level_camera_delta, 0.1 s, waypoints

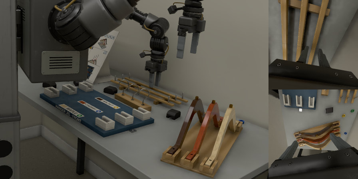R 202 226 1175, 0 100 0, 51 0 86, 110. L 144 494 1657, -1 100 0, 73 0 69, 32. Base. Camera 1359, 3 30 95, 100 -9 0

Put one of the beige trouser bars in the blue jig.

R499499500 L501520499499499500500 B501500500
